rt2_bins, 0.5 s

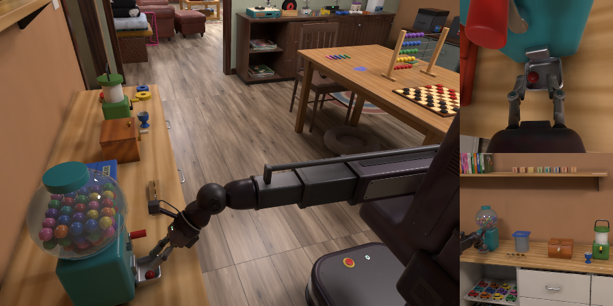R 68 827 52, -17 76 -62, 97 1 -24, 29. Camera -377 784 638, 79 -24 -57, -29 -96 1

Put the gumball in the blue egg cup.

0 124 137 118 93 174 138 149
